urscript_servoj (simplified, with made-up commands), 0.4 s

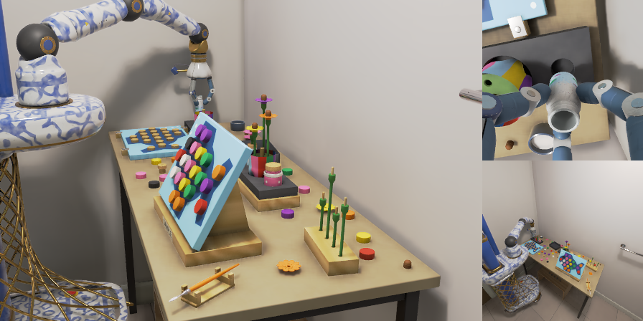R joints -33 68 -2 47 3 65 -16, 594 341 105, -1 1 -100, 68 74 0, 25, tips 0 -20 146, 19 11 146, -17 9 146. Torso joints 570. Base. Camera 136 -1714 535, 28 91 -30, 96 -29 -1
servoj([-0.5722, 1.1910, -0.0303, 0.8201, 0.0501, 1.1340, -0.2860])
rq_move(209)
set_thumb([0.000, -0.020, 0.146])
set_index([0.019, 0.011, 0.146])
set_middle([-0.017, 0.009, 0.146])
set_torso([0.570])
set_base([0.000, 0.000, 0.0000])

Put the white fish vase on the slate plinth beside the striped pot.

servoj([-0.5740, 1.2407, -0.0310, 0.7951, 0.0468, 1.1161, -0.2827])
rq_move(236)
set_thumb([0.000, -0.008, 0.141])
set_index([0.003, 0.002, 0.138])
set_middle([-0.001, 0.001, 0.138])
set_base([0.000, 0.000, 0.0001])
